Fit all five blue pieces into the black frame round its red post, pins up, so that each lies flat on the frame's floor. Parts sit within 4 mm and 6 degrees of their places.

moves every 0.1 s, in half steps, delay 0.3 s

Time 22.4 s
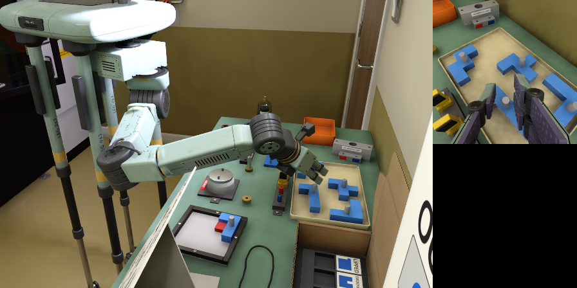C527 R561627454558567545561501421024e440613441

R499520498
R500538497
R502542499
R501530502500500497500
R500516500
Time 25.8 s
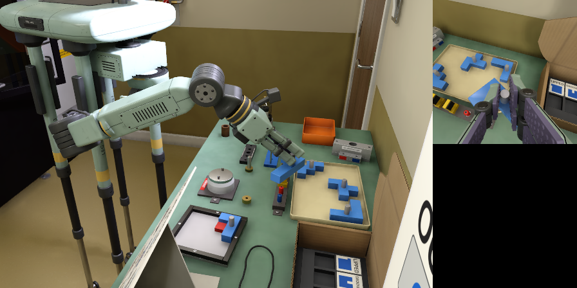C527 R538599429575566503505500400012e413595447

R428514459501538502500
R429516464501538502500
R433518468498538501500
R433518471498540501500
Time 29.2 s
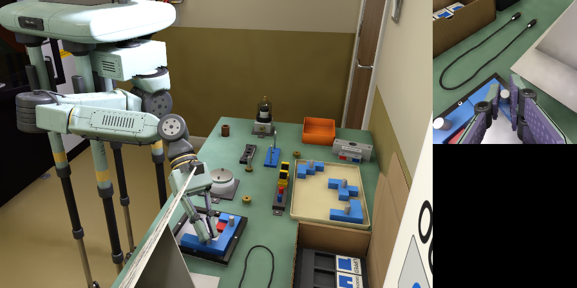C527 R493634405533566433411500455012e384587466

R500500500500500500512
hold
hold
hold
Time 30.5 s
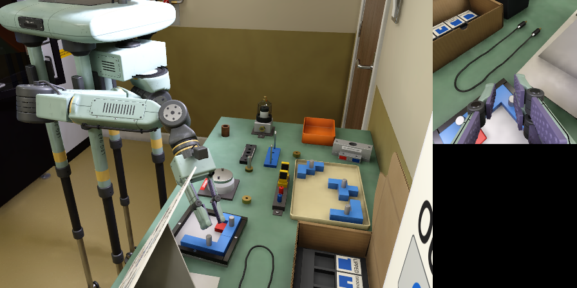C527 R496624409536567435413500451024e385582467

R577482577507466505500
R579488580507464505500
R576492579507466505500
R578492581505468506500e561514458
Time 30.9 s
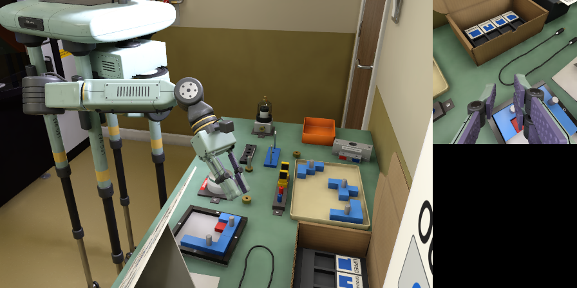C527 R511616425546571447425499434024e392576463

R575490581504472505500e570516458
R573486582504476505500
R573482582503478503500
R572482580503480503500e586494474
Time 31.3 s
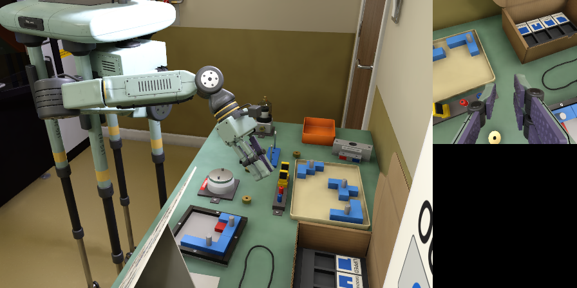C527 R530614444555575463444500417024e407577454

R573486582503482503500e596510470
R571496582503484503500e594502480
R571506582501484502500e593490491
R569522580501484502500
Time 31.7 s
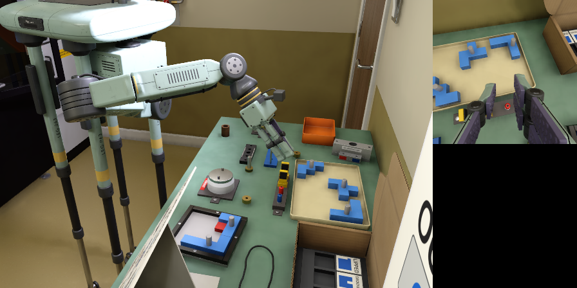C527 R543611459557577472456500410024e420574450

R565538576501486502500e593520491
R555554564501486502500e587548488
R546564553501488502500e570548490
R532558534501490502500
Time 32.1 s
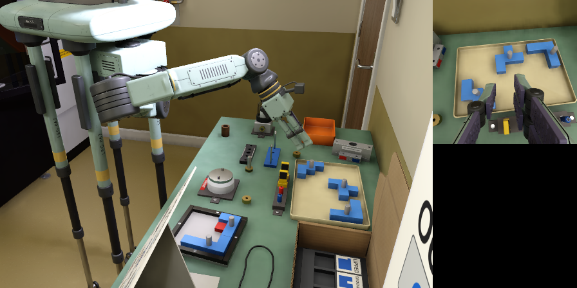C527 R558614476558579479466500406024e440573448

R520548523
R509526511500498500500
R501508504500498500500
hold
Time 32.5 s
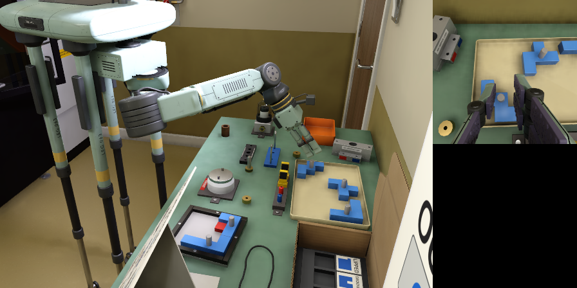C527 R567626486558580484474500403024e455581446

R499500498
R500504500
R500520500
R500536500
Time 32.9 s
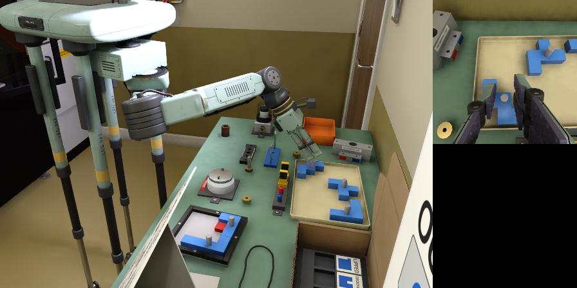C527 R567628487558580485475500403024e457583446

R500538500
R500530500
R500516500
R500506500
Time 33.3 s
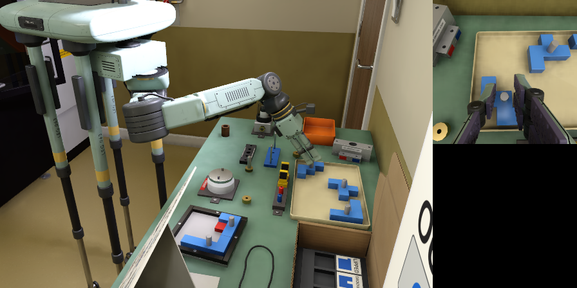C527 R567633487558580485475500403024e457585445

hold
hold
R500500500500500500476
hold
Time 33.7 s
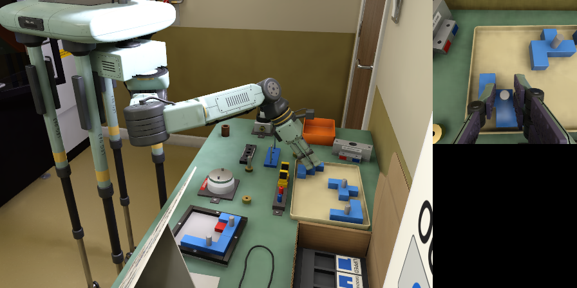C527 R567636487558580485475500403024e457587445

hold
hold
hold
hold
hold
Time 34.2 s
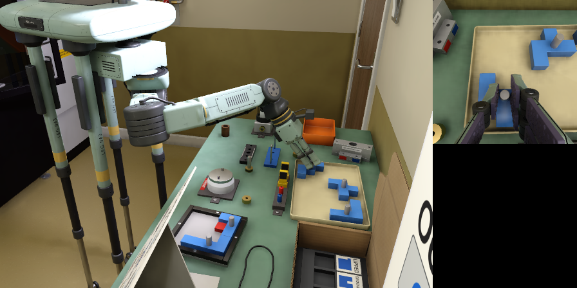C527 R567636487558580485475500403013e457587445

hold
R500494500
R500470500
R500442500
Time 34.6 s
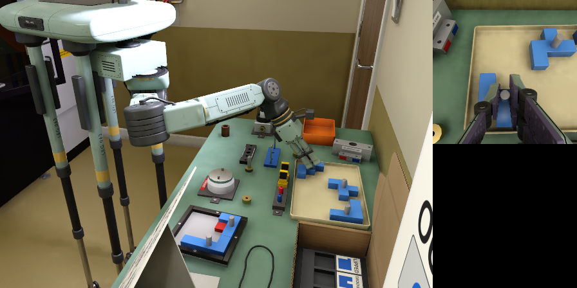C527 R567636487558580485475500403012e457587445

R499414498500502500500
R498396494
R493390485500506500500
R486392475500512500500
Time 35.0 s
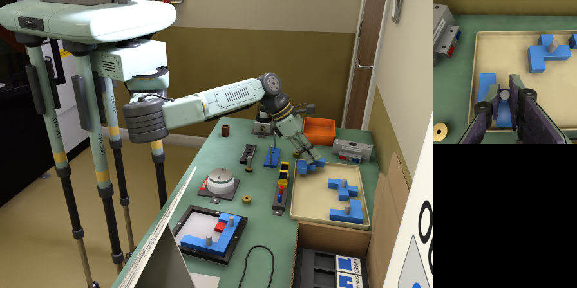C527 R567630487558580485475500403012e457584445

R476404457500520500500e487484503
R465424438499528498500e482496500
R456458422499534498500
R450486414499538498500
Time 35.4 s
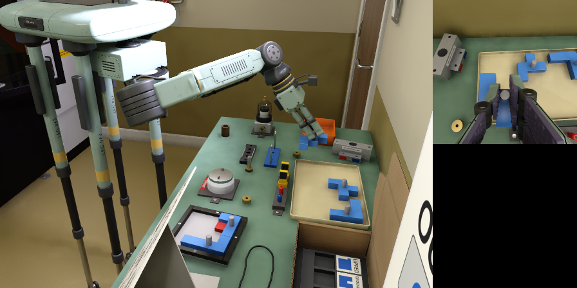C527 R566608484557580482470500405012e454574448

R444510408500540500500
R442526405500540500500
R443532409500538500500
R439534408497538500500
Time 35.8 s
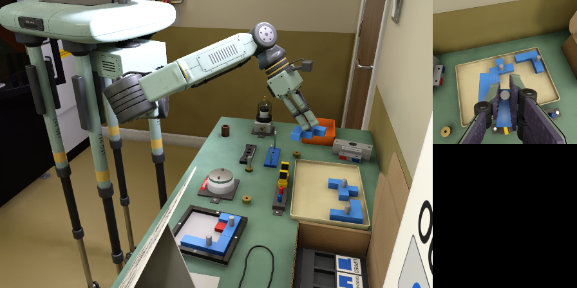C527 R557597469553579470450500414012e447573448

R436528410497538500500
R433524413500536500500
R427520412500538500500
R425516419498538501500
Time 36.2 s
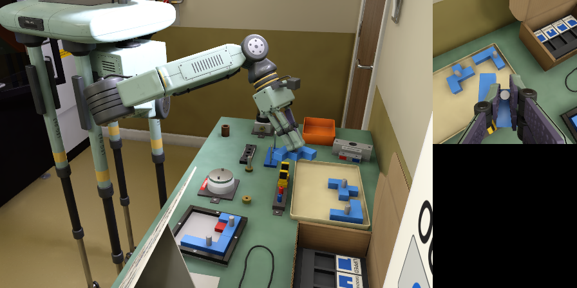C527 R545603449542579456427500431012e435574448

R426512432498538501500
R426510442500540500500
R430510455500540500500
R436512468498538501500
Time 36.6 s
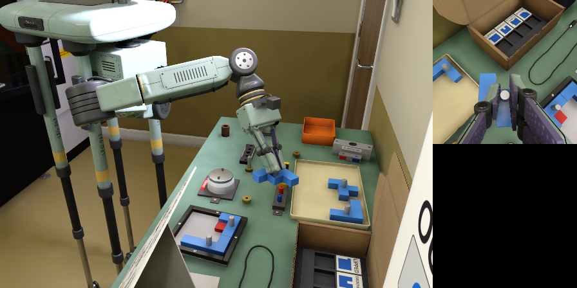C527 R530608431529579446412500453012e424576449

R438514477498538501500
R442516484501540502500
R444518490503540500500e496500501
R448520495503538500500e494498502
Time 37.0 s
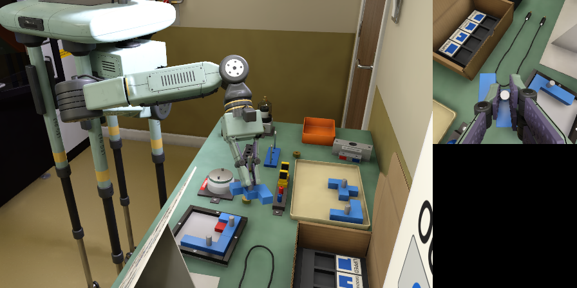C527 R515610421513579440402500480012e418574451

R451524498500538500500e497484508
R449528499500540500500e497484508
R452536502501538502500
R459546504503532500500
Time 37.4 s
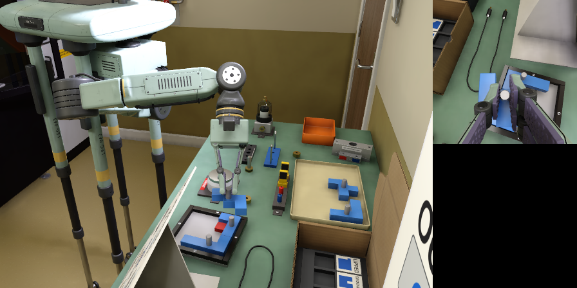C527 R503614419495579439400500508012e416574452

R474550504503520500500
R489548502
R498530501500502500500
hold
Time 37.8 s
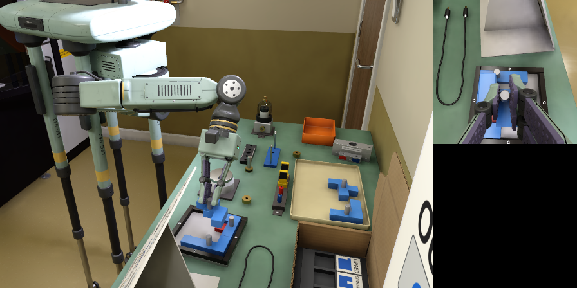C527 R493622419480580443406500534012e415573452

hold
hold
R500500500
R502504499
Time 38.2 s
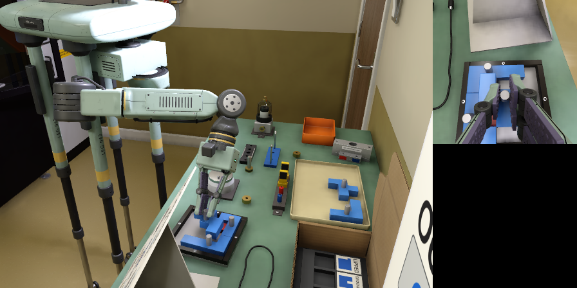C527 R491629419477580444407500538012e415575451

R500508500
R500510500
R500510500
R500510500
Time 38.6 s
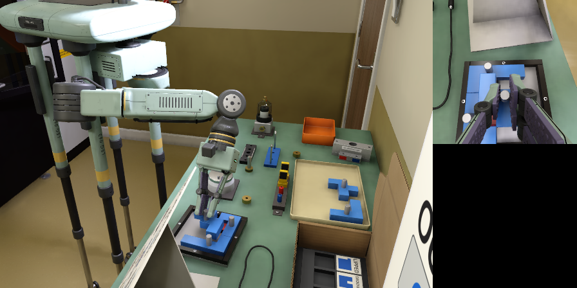C527 R492629419477580444407500538012e415576451

R500510500
R500508500
R500510500
R500510500
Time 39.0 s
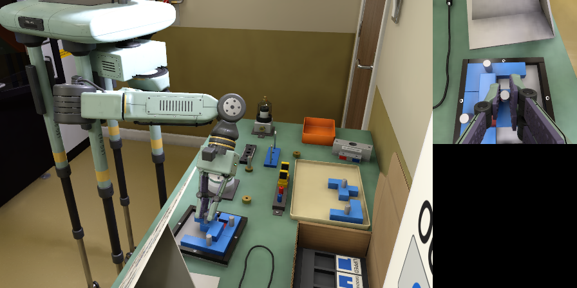C527 R492631419477580444407500538012e415577451

R500510500
R502510499
R502508499
R500504500
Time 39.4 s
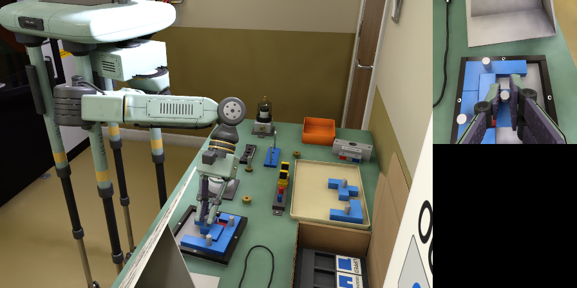C527 R492633419477580444407500538012e415578450

hold
hold
R500500500500498500512
hold
R500500500500500500500
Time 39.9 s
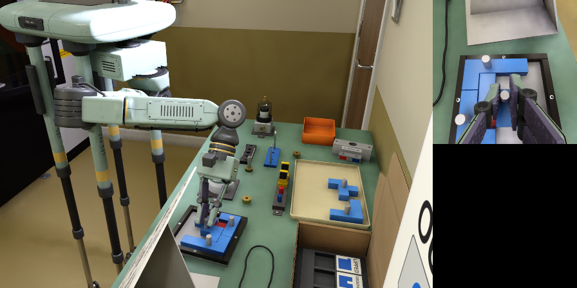C527 R492635419477580444407500538012e415578450

hold
hold
hold
hold
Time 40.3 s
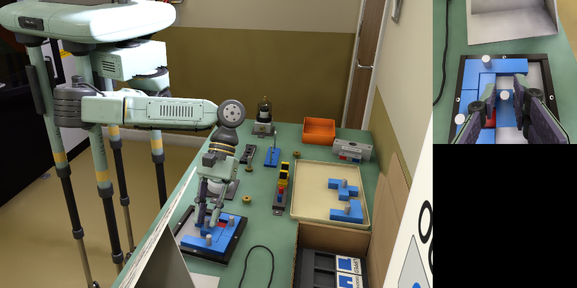C527 R492635419478580444407500537024e415578450

hold
R510474502500498500500
R524450503500494500500
R558446506500486500500
R590460509500480500500
R611472515500476500500
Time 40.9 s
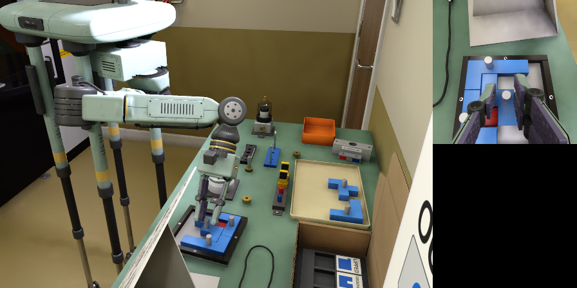C527 R493631419478580444407500536024e416578450

R615482520500476500500
R615488523497474500500
R613494527497474500500
R611498534497476500500
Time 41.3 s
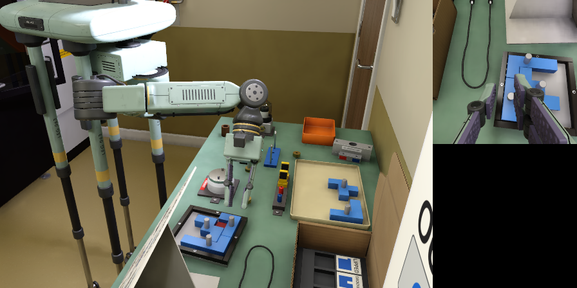C527 R515623422488580441402500520024e433573448

R609500541496478498500
R607506550495480497500
R602508557493482498500
R596512562492484499500
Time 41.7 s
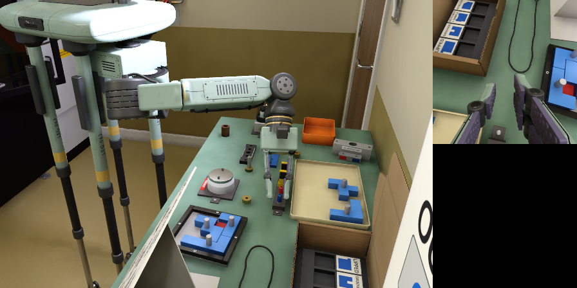C527 R536622428496579439400499505024e447573448

R589514569490488498500
R587516576487492498500
R584516576487494498500
R583512571487494498500
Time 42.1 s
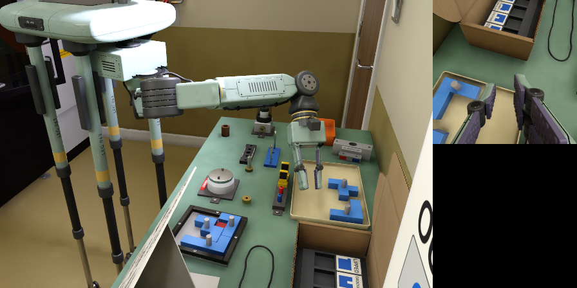C527 R557624440504576435400500493024e466573451

R579508564487494498500
R567504548490494498500
R552502532494494500500
R529500515
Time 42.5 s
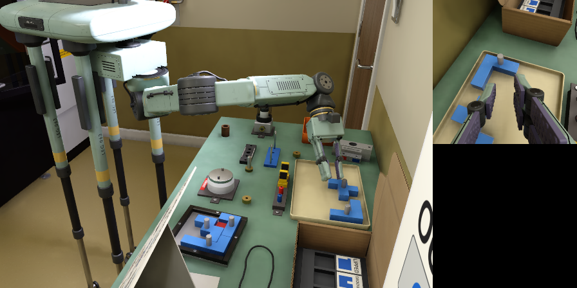C527 R575627456508569428401500489024e487575459

R510500505
R500500500
hold
R500502500
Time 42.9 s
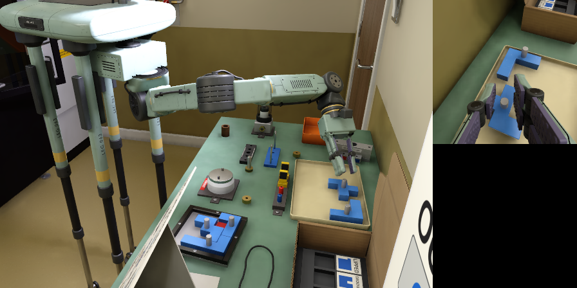C527 R584628462510567426401499486024e497577466

R500512500
R500526500
R500530500
R500528500499498498500
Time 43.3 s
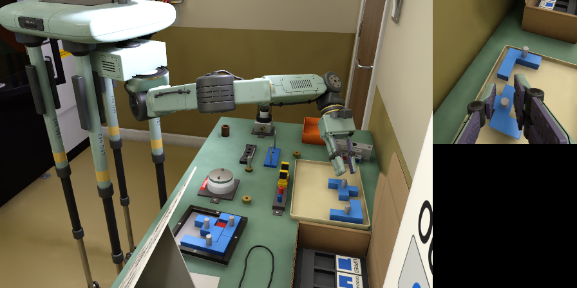C527 R584628462510567426401500486024e497577466

R500524500
R498518501
R500510500
hold
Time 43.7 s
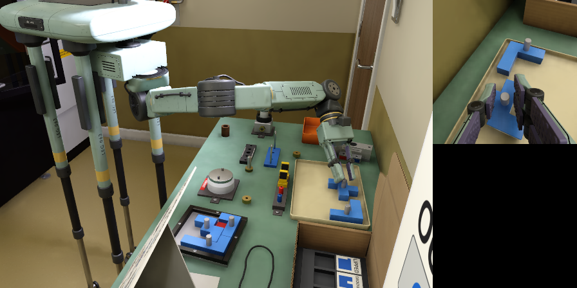C527 R584634462511566426401500485024e498580465

R500500500
hold
R500500500500500500476
hold
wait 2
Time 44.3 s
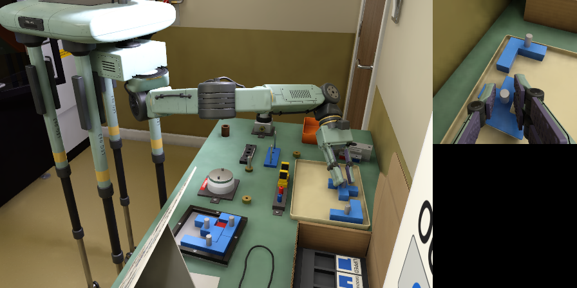C527 R584636462511566426401500485024e498581465

hold
hold
hold
hold
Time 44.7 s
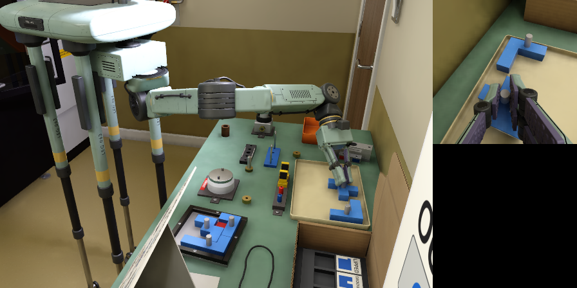C527 R584636462511566426401500485013e498581465

R500494500
R500470500
R496444498
R477426486500490500500
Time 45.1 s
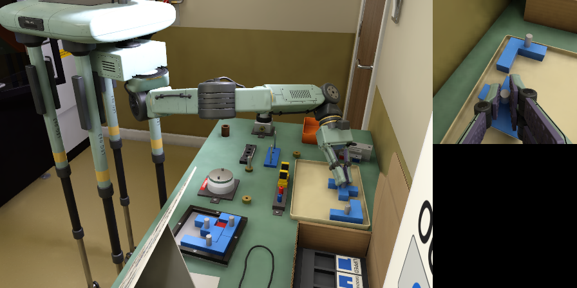C527 R584636462511566426401500485012e498581465

R458424470501478502500
R437434454501470502500e386466445
R424450449501464502500e370502432
R417464447500462500500e353516434
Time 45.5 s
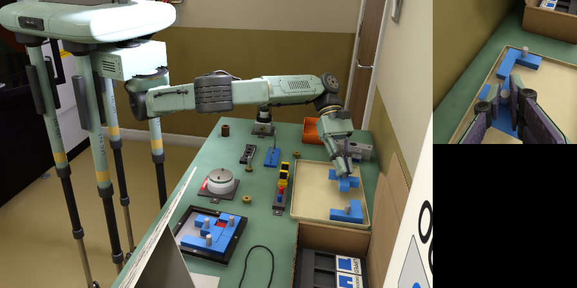C527 R582626461513566426402500482012e494575464

R415470447500462500500e345520446
R409474449500462500500e341530460
R407478451500462500500e337540474
R404482453500462500500
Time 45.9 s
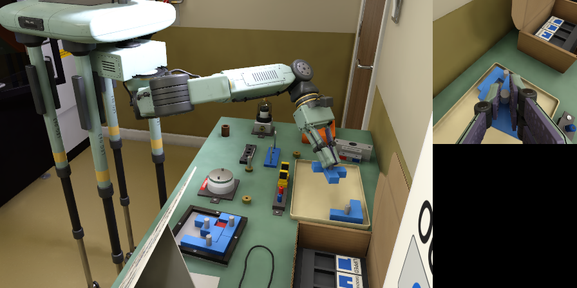C527 R567615451531567432409500459012e468573452

R403484455500462500500
R398488456500462500500
R400494457500462500500
R398498458500462500500
